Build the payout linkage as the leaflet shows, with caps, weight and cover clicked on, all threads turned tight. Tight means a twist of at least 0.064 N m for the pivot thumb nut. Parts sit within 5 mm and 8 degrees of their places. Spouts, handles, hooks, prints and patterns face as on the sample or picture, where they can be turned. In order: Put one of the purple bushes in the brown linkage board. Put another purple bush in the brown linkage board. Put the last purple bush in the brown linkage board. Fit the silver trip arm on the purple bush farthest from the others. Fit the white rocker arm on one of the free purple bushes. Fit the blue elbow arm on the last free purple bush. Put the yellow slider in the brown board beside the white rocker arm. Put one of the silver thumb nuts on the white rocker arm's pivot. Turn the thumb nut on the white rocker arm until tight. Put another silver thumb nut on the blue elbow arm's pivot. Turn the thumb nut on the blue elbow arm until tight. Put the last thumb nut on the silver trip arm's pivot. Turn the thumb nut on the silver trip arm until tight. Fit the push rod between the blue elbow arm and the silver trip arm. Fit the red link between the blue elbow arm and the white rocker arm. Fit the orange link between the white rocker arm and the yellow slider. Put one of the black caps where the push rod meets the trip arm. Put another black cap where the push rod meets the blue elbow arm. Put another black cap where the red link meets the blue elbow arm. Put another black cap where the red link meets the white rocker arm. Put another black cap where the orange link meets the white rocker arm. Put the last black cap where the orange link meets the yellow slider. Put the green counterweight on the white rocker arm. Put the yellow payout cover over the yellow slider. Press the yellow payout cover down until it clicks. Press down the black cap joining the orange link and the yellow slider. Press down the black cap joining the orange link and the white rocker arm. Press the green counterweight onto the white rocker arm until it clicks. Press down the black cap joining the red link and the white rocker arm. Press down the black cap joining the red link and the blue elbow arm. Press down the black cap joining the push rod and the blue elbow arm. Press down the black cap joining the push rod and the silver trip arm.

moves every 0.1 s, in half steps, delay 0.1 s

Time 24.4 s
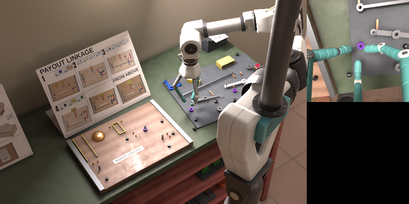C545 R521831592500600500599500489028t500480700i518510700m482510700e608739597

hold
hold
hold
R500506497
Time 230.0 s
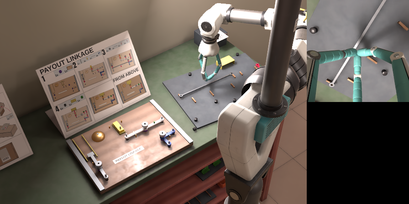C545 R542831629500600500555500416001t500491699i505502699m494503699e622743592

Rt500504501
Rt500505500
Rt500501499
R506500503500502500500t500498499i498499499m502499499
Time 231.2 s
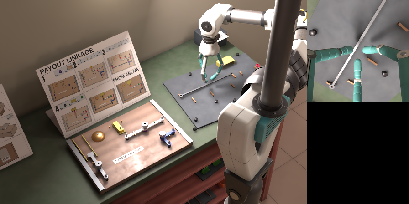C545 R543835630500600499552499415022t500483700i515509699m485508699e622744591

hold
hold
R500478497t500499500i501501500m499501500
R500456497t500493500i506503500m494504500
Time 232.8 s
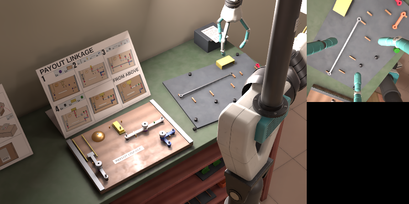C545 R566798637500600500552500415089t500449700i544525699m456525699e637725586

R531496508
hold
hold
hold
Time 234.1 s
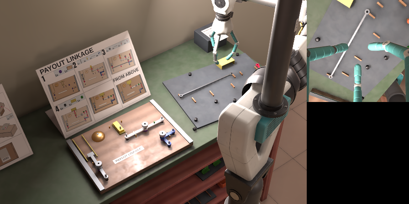C545 R553813634501600500552500415042t500474700i524514699m476514699e632732589

R440602476t500506500i496498500m504498500
R460592484501500501500i496498500m504498500
R477572489t500505499i495498499m504498499e477526503
R490556493t500501500i498499500m501499500
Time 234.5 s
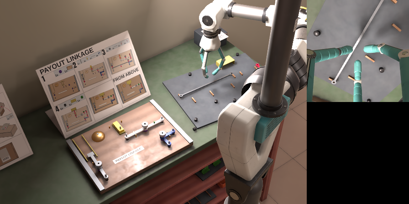C545 R543830631500600500552500415024t500482700i517509699m483510699e623742591

R496532496m501500500
Rt500499500
hold
hold
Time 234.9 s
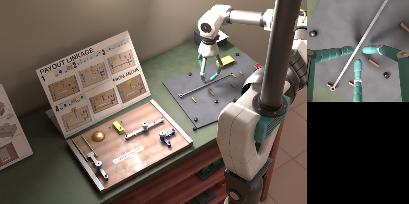C545 R542836631500600500552500415022t500483700i515509699m485509699e621744592

hold
R501504496
R501512496
R501518496
R501520496
R501522499
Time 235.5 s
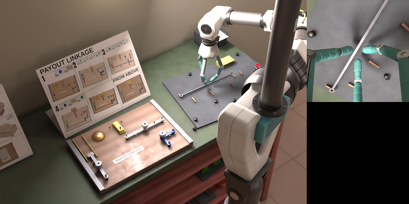C545 R543838630500600500552500415022t500483699i515509699m485509699e621745592

R501524499
R500522497
R500518497
R500510497
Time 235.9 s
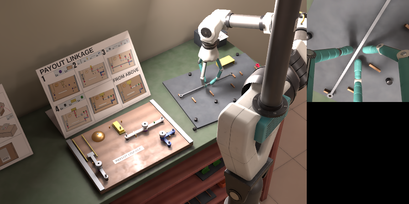C545 R543842630500600500552500415022t500483699i515509699m485509699e620746591

hold
hold
Rt500502500i498499500m501499500
Rt500505500i496498500m503498500
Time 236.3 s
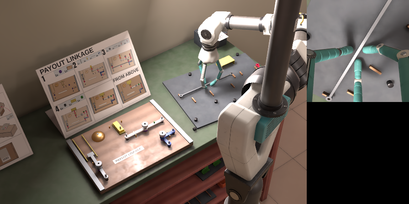C545 R543844630500600500552500415022t500483699i515509699m485509699e620747591

Ri496498500
Rt500505500i496498500m503498500
Rt500505500i496498500m503498500
Rt500505500i496497500m503498500
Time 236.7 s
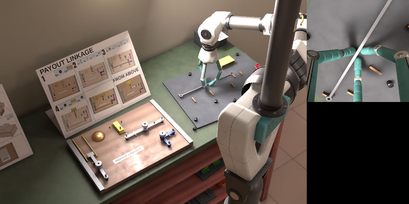C545 R543844630500600500552500415011t500489700i510506699m489507699e620747591

Rt500499500i500499500m503498500
Rm504497501
Rm504497500
Rt500503499i498498499m501499499
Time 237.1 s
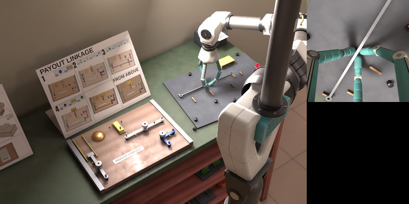C545 R543844630500600500552500415009t500488700i509506700m492505700e620747591

Rt500506498i494496498m504497497
hold
hold
Ri498497499
Ri499497499m502497499
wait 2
R500490497
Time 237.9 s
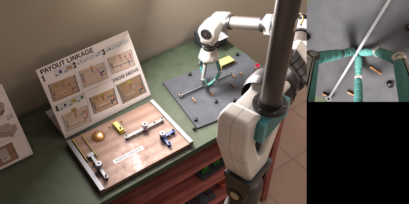C545 R543844631500600500552500415005t500489699i506505699m494505698e620747591

R500480497
R500462497
R500444494500498500500
R495420487500490500500m501496499
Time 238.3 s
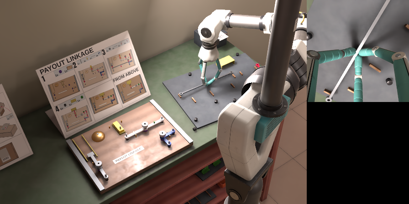C545 R543841631500600500552500415005t500489699i506505699m494505698e620746591

R487402476500480500500
R468402453500466500500
R451418429499454499500
R438442408499442499500
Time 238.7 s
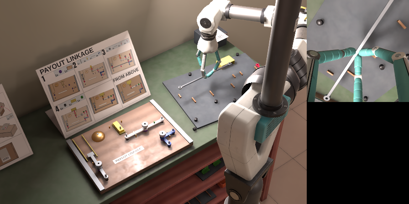C545 R540826626500600501562501422005t500489699i506505699m494504698e622742592

R431462396499434499500
R426480389500426500500
R425488388500420500500i500496499
R425494388499414501500
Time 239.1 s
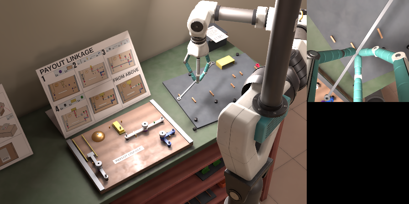C545 R528820610500600500587500450005t500489699i506505699m494504698e617743593

R425496388497410500500
R423498389499406501500
R425498388500404500500
R425498388500400500500
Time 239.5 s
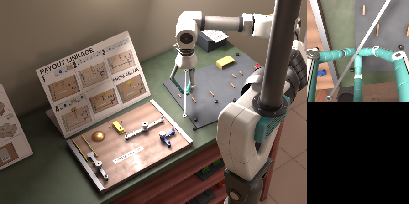C545 R516820592500600500600500500005t500489699i507504699m494504698e606748595

R426496389500398500500
R425496390499396501500
R426496389499396501500
R425498388499398501500
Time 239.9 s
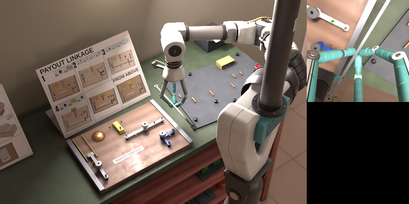C545 R503820574500600500584500555005t500489699i507504699m494504698e591753596

R425496388500398500500
R425498388500400500500
R425496388500402500500
R426498389499406501500
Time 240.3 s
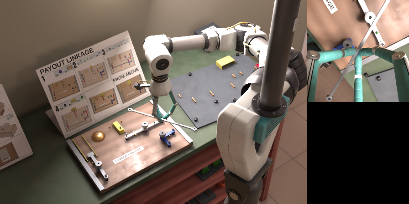C545 R491820556500600500539500592005t500489699i507504699m494504698e573757594

R425498390500412503500
R426504389500416503500
R426512392501422501500
R435524400500428500500
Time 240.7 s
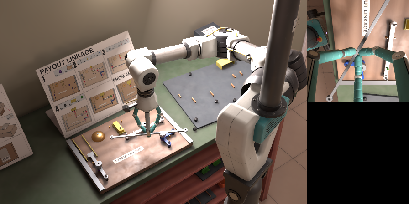C545 R478821538500600500490500599005t500489699i507504699m494504698e554758589

R444536417500436500500
R463542440499444501500
R478542465499454501500
R491528483499468501500
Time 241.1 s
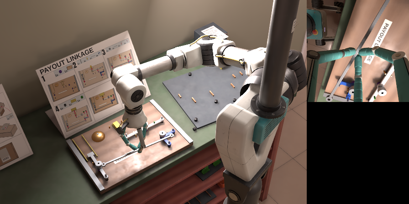C545 R469827525500600500455500589005t500489699i507504699m494504698e539759581

hold
hold
hold
Rt500506498m500497500
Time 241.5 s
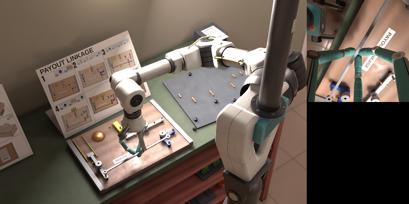C545 R469830524500600499446501584005t500489699i507504699m494504698e538760580

hold
hold
R500500497
R501504499499502501500
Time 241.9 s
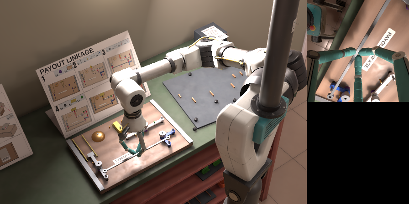C545 R469830524500600499446501584005t500489699i507504699m494504699e538760580

R503508500496502504500
R506510500495504506500
R506510500495504506500
R501512499
